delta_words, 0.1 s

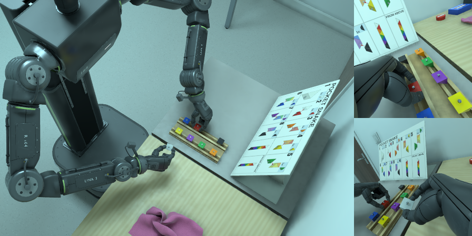R 35 1203 508, 41 47 78, 90 -8 -42, 10, tips 13 23 104, 13 54 105, 5 38 53, -9 36 47, -18 35 43. L 147 1260 626, -23 91 -34, -83 0 55, 10, tips 13 -23 104, 13 -53 105, 5 -37 58, -8 -34 51, -17 -33 47. Base. Camera 1292, 5 88 47, 100 -5 0

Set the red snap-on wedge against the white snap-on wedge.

R right 0 close 10t501514496i502486495m500500500r500499500l500500500 L up 35 away 1 close 10t501485496i502514496m500500499r500500499l500500499 B500500500
